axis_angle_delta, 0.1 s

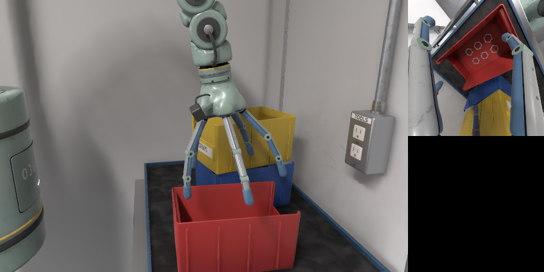R 549 -95 1131, 18 -1 -98, 5 100 0, 182, tips 0 -129 176, 95 -31 192, 68 93 185, -68 93 185, -95 -31 192. Camera 379 -671 1390, 18 94 -28, 98 -19 0

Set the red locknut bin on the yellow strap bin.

position: 0.0 0.0 -1.7; thumb: 0.0 0.0 0.0; index: 0.0 0.0 0.0; middle: 0.0 0.0 0.0; ring: 0.0 0.0 0.0; little: 0.0 0.0 0.0
